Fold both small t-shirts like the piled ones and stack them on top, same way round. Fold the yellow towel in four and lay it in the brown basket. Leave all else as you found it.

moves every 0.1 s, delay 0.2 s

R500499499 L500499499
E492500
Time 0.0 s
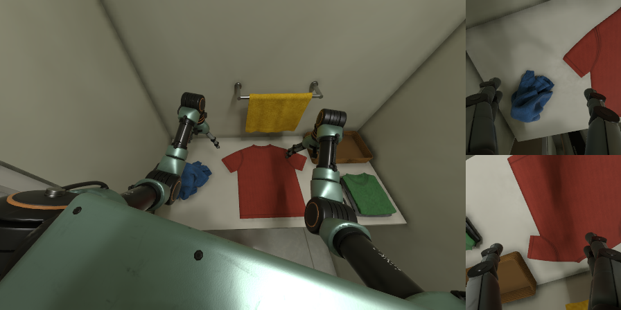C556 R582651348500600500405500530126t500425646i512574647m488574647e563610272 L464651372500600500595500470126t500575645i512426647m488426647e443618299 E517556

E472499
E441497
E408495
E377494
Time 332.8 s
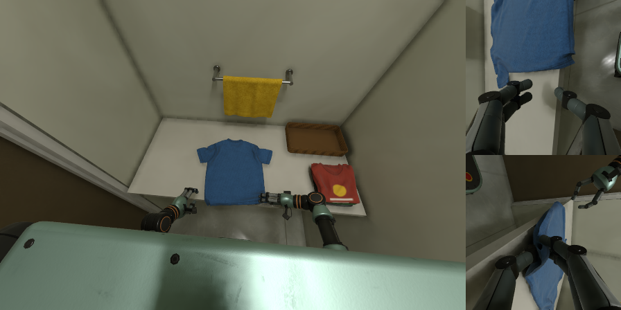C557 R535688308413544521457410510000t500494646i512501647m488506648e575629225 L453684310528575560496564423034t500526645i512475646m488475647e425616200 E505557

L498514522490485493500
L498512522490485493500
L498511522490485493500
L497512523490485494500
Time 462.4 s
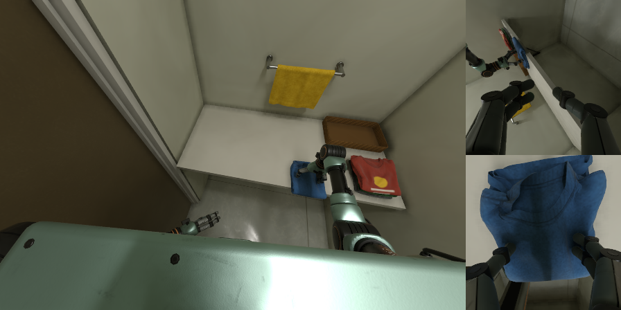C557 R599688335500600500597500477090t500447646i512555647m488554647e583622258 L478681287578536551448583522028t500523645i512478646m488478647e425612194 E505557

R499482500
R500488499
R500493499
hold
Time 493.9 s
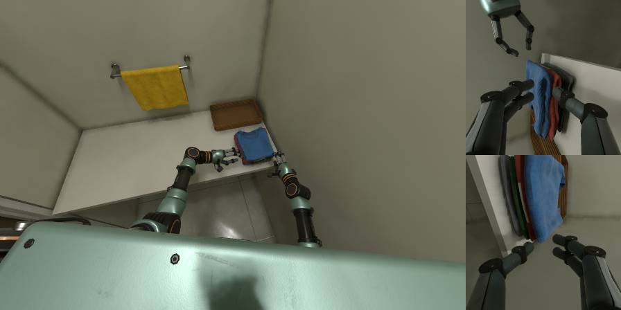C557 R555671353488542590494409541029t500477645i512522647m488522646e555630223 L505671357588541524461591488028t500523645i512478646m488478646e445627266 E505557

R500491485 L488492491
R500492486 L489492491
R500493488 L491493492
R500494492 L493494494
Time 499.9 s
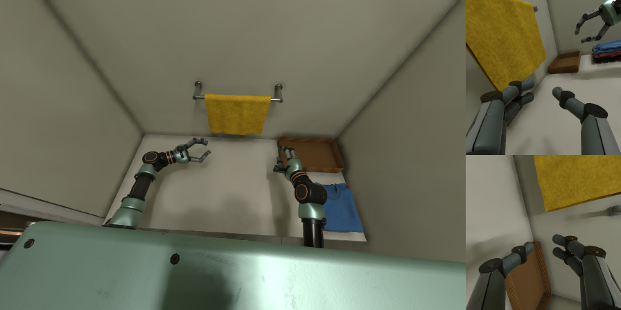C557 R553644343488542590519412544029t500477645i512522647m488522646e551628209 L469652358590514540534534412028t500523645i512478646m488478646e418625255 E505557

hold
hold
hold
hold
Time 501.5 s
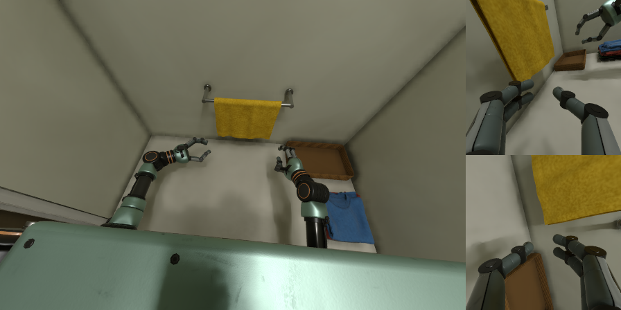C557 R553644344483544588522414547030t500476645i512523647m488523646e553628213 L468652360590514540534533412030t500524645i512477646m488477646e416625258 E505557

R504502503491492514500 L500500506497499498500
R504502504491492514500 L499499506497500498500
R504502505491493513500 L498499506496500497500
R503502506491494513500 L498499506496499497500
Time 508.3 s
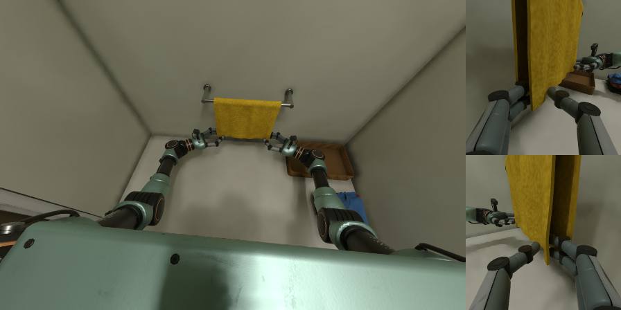C557 R543653373419506558558500582008t500487645i512512647m488513646e575621266 L485653379591505542542500409011t500514645i512487646m488486646e432621281 E505557

Ri500495500m500495500 Lt500496500i500505500m500504500
Rt500505500i500494500m500495500 Lt500496500i500505500m500504500
Rt500506500i500493500m500494500 Lt500495500i500505500m500504500
Rt500502499i500492499m500493499 Li500506500m500505500
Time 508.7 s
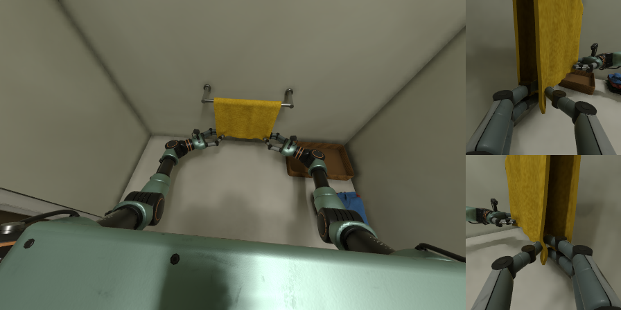C557 R543653373419506558558500582001t500491646i512508648m488509647e575621266 L485653379591505542542500409003t500510645i512491647m488490646e432621281 E505557

Rm500492499 Lt500498499i500507499m500506500
Rt500510496i500491496m500493497 Li500508499
Rt500522489i500483491m500485492 Lm500508499
Rt500532482i500476486m500478487 Lt500496498i500504498m500503498
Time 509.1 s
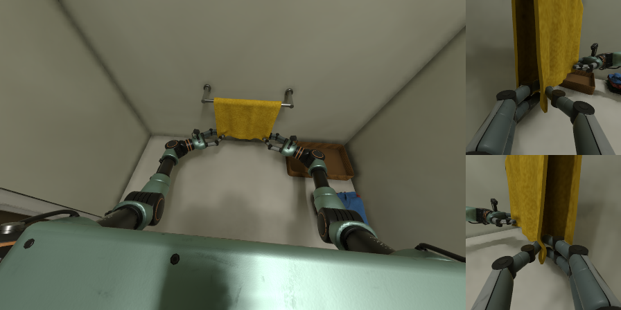C557 R543653373419506558558500582000t500488647i512506649m488506648e575621266 L485653379591505542542500409002t500511647i512493648m488492648e432621281 E505557

Rt500534478i500473484m500475485 Lt500484493i500512494m500511495
Rt500532479 Lt500473486i500520489m500519490
Lt500466479i500526484m500525485
Lm500525486
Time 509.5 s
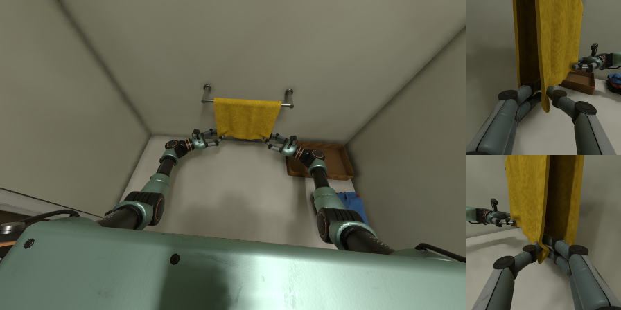C557 R543653373419506558558500582000t500492646i512504648m488506647e575621266 L485653379591505542542500409000t500512647i512495648m488494647e432621281 E505557

Lm500524486
hold
hold
hold
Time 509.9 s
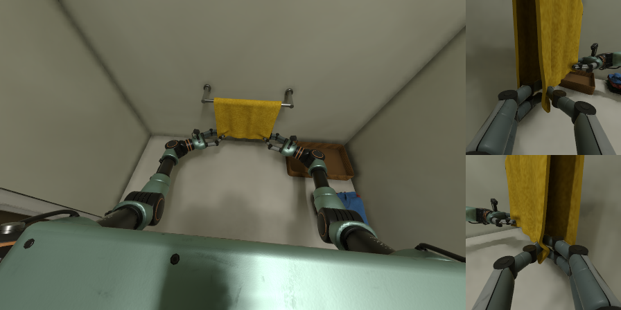C557 R543653373419506558558500582000t500493646i512504648m488506647e575621266 L485653379591505542542500409000t500511646i512495648m488495647e432621281 E505557

hold
hold
hold
hold
hold
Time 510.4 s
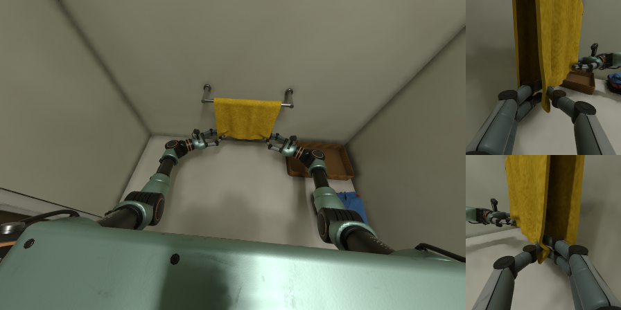C557 R543653373419506558558500582000t500493646i512504648m488506647e575621266 L485653379591505542542500409000t500511646i512495648m488495647e432621281 E505557

hold
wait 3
R499498496499500501500 L500498496499499500500
R499497493497500502500 L499496492497499499500
R499496489495501503500 L499496488495499497500
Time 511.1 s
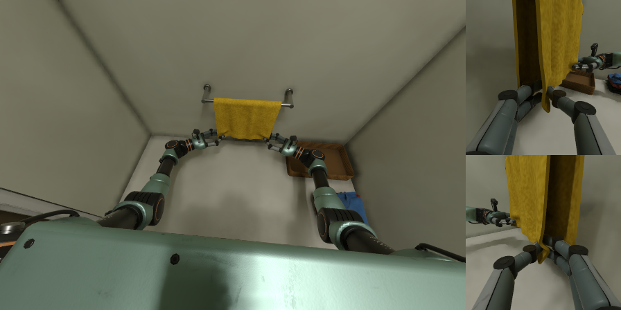C557 R543653373419505558558501582000t500493646i512504648m488506647e575621266 L485653379591505542542500409000t500511646i512495648m488495647e432621281 E505557

R499494487494501504500 L498495486493499496500
R499495486494501505500 L499494485492499496500
R499495487494501505500 L499494485493499496500t500467480
R499495487494501505500 L499495486493499496500
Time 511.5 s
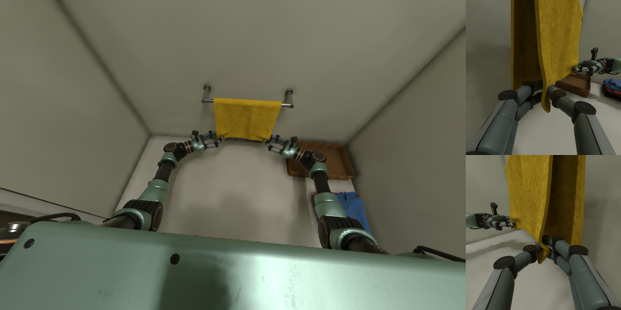C557 R542651369419506558558509581000t500493646i512504647m488506647e575623261 L484652375590505543543490410000t500511646i512495648m488495647e431624275 E505557

R499495487494501505500 L499495486493499496500
R499496489495501505500 L499495488494500497500
R499497492496500503500t500531480 L499496491496500498500
R500498496
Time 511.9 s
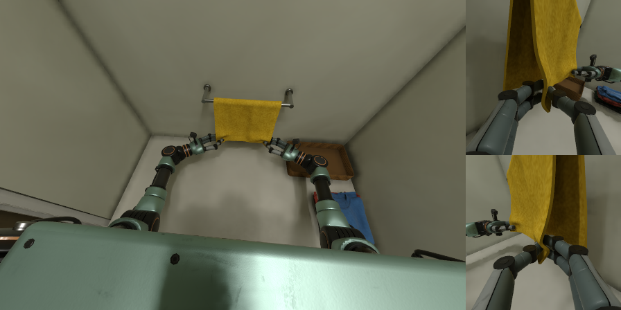C557 R542650364419505559559521578000t500493646i512504647m488506647e575625255 L484650370590505544544479412000t500511646i512495648m488495647e430626268 E505557

hold
hold
Li500526485
hold
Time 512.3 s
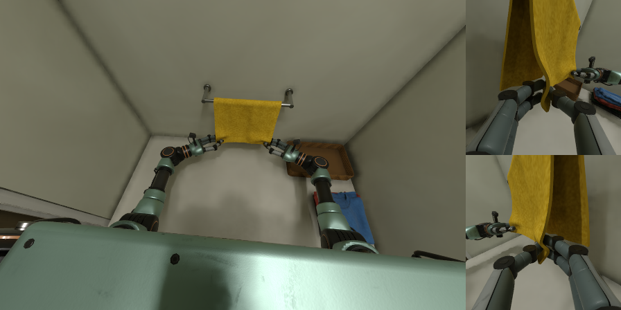C557 R542649363419505559558524578000t500493646i512504647m488506647e575626253 L484649368590505543543476413000t500511646i512495648m488495647e429627266 E505557

hold
L500499498
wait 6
R499496495497501503500 L500496495497499498500
R499493490494501506500 L500493491493499496500
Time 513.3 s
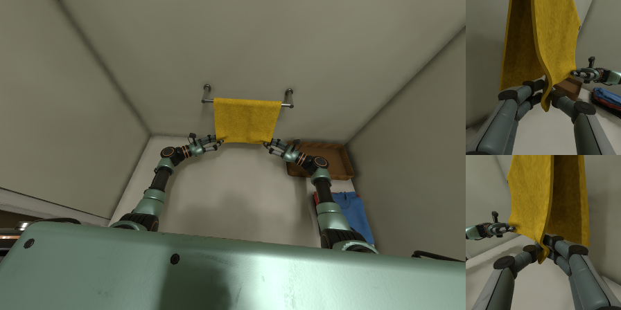C557 R542649363419505559558524578000t500493646i512504647m488506647e575626253 L484649368590505543543477413000t500511646i512495648m488495647e429627265 E505557

R499490484492501508500 L499490485490499494500
R498487482490501510500 L498487482488499492500
R498486481489502511500 L498487480487499491500
R498486481488502511500 L499486481487498490500
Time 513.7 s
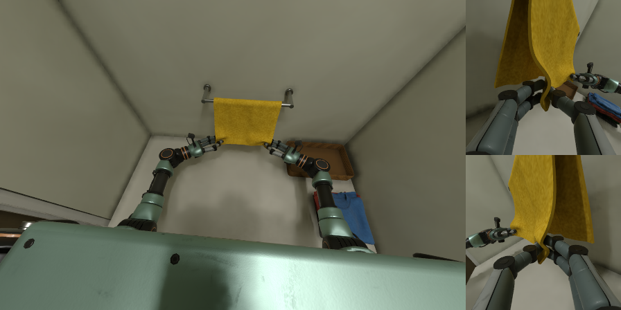C557 R541647359420504559557535575000t500493646i512504647m488506647e576627248 L484646364590504544543465417000t500511646i512495648m488495647e428628261 E505557

R499486482488501511500 L499486482487498490500
R499485483489501511500 L499485482487499491500
R499483483489501512500 L499483483487499491500
R498482484489501512500 L499482485488499490500
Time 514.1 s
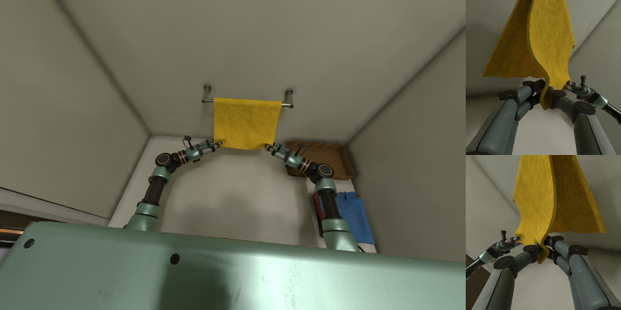C557 R541641352421501561551556565000t500493646i512504647m488506647e577628239 L483641357589501546538444427000t500511646i512495648m488495647e426629253 E505557

R498480485489501512500 L499481485488499490500
R498479485490501512500 L499480486488499490500
R499479486490501512500 L499479486488499490500
R499478487490501512500 L499477487488499489500
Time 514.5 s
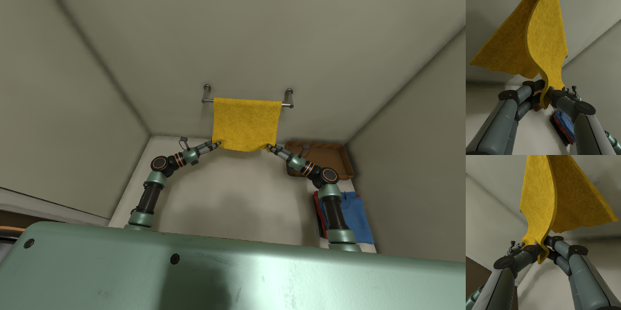C557 R540633346422498562541573554000t500493646i512504647m488505647e578628231 L483634351588498547531427439000t500511646i512495648m488495646e423629245 E505557

R499477488490501512500 L499477488488499489500
R499475488490501513500 L499475488488499489500
R499475489490501512500 L499474489489500490500
R499473491491501513500 L499473490489500489500
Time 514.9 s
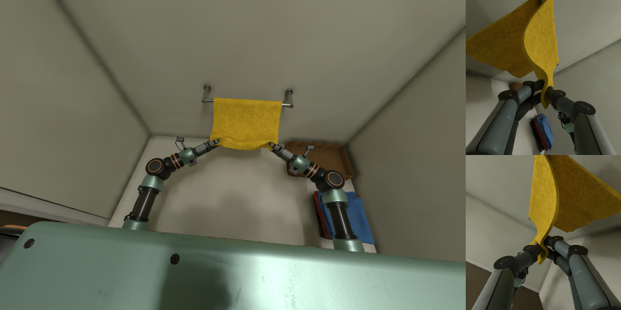C557 R540624341424494564528587542000t500493646i512504647m488505647e580627225 L482624346587494550520413454000t500510646i512495648m488495646e420628239 E505557

R499471492491500513500 L500471492489500488500
R499470493491500513500 L500470493489500488500
R499468494492500513500 L500468495490500488500
R500468496493500513500 L500468496490500489500
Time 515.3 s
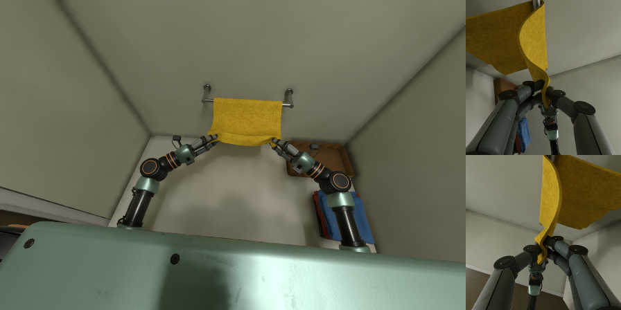C557 R540613338426489566512595529000t500494646i512504647m488505647e583626220 L482613343585489551506405469000t500510646i512495648m488495646e417627236 E505557

R500467497493499513500 L500468497491500489500
R500467498493499513500 L500467498491500489500
R500467499494500512500 L500467499492501489500
R500467500494500512500 L500467500493501489500
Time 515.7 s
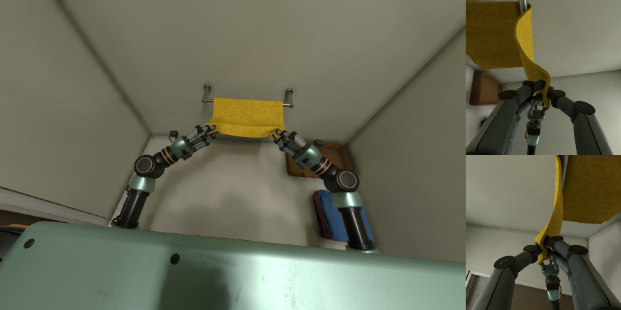C557 R540600337428483567494598518000t500494645i512503647m488505647e586625219 L482600342583483553491402483000t500510646i512495647m488496646e415626235 E505557

R499468500495499512500 L500468500493501489500
R499469500495499511500 L500469500493501490500
R500475499496499509500 L500474499494500492500
R500482498497500507500 L500482499496500494500
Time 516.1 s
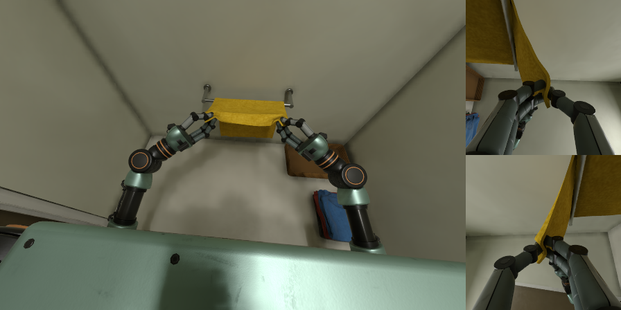C557 R539587337431476568477597510000t500494645i512503647m488505647e588624221 L482587342581477554476403495000t500510646i512496647m488496646e414626238 E505557

R500490498 L500491498
hold
R500499499500500500500
L499499499
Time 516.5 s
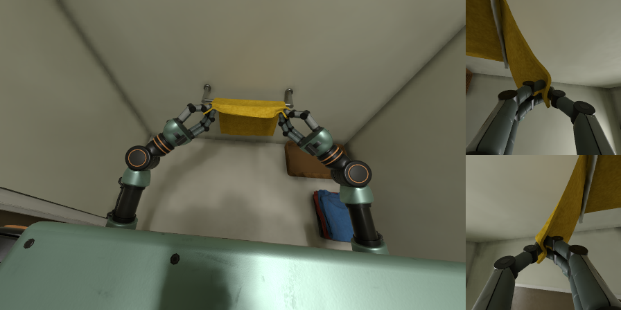C557 R539580337433474569469595506000t500494645i512503647m488505647e589624223 L482581342579474555469405500000t500510646i512496647m488496646e414626240 E505557

hold
hold
hold
hold
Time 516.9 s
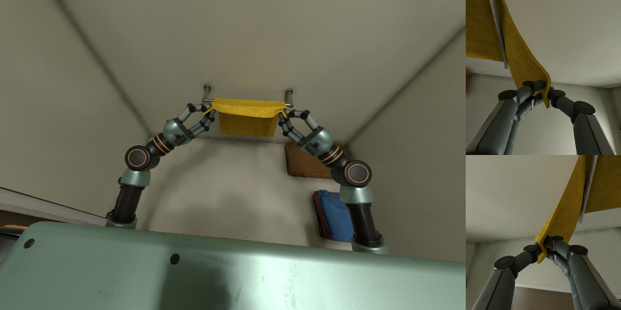C557 R539581337433474569469595506000t500494645i512503647m488505647e589624223 L482581343579474555469405500000t500510646i512495647m488496646e414626240 E505557

hold
hold
B499500500
B493500500
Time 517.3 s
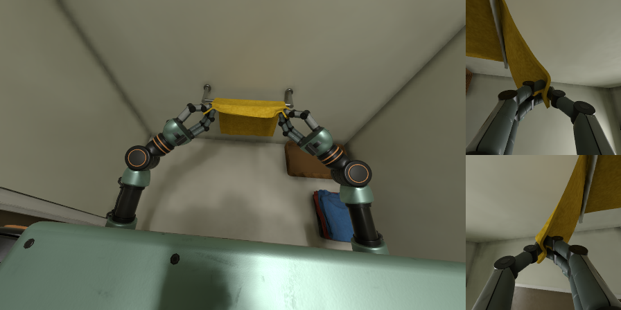C557 R539581337433474569469595506000t500494645i512503647m488505647e589624223 L482581343579474555469405499000t500510646i512495647m488496646e414626240 E505557

B481500500
B468500500
B455500501
B446500501
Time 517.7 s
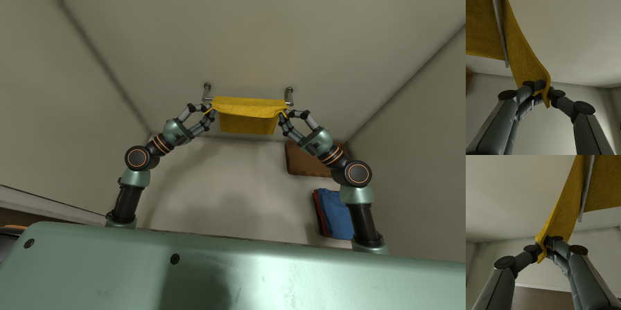C557 R539581336433474569469595506000t500494645i512503647m488505647e589624222 L482581342579474555469405500000t500510646i512495647m488496646e414626239 E505557

B438500501
B435500501
B433499501
B434499501
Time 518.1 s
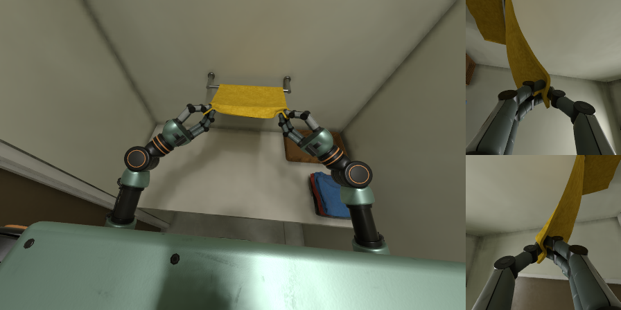C557 R539580337433474569469595506000t500494645i512503647m488505647e590624226 L482580342579474555469405499000t500510646i512495647m488496646e414626243 E505557

B437500501
B443500500
B452500500
B464500500
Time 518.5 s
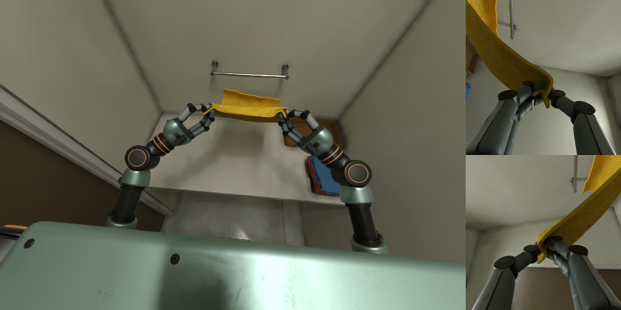C557 R539581337433474569469595506000t500494645i512503647m488505647e589624227 L482581343579474555469405499000t500510646i512495647m488496646e414626244 E505557

B476500501
B489500500
B495507500
B492519500
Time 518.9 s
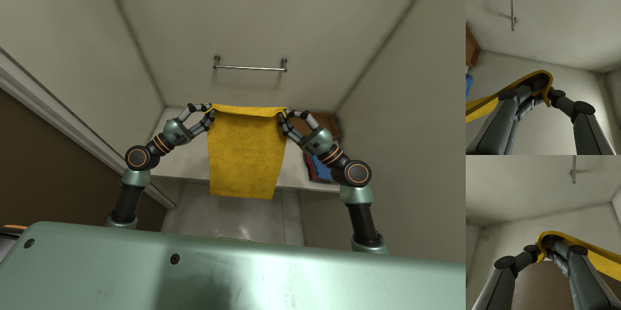C557 R540580338433473569469595507000t500494645i512503647m488505647e589624226 L482580343579474555469405499000t500510646i512495647m488496646e414626243 E505557

B484534500
L491498495500500499500 B478545500
B474552500
B474553501
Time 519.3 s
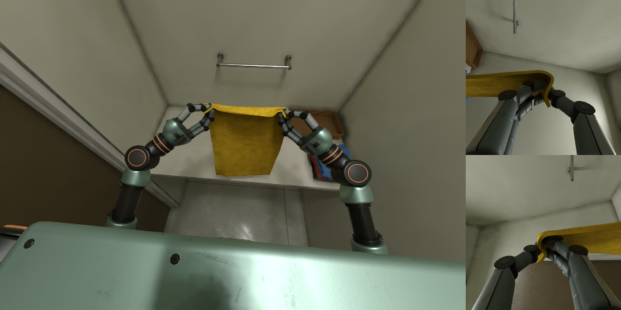C557 R538581337433474569469595506000t500494645i512503647m488505647e588624222 L481581342579475555470405500000t500510646i512495647m488496646e413626239 E505557

B477546501
B482536500
B490521499
hold
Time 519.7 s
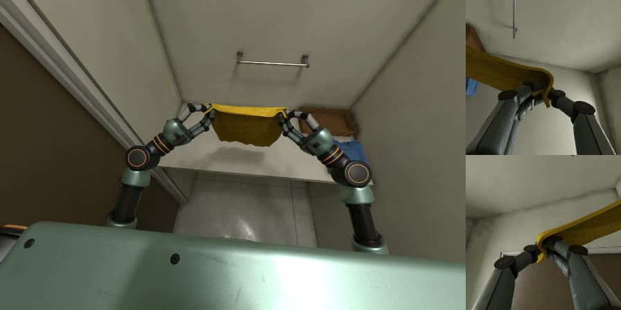C557 R540580337432474569470595507000t500494645i512503647m488505647e594624225 L482581343579474555469405500000t500510646i512495647m488497646e418626242 E505557

hold
hold
hold
L496499497
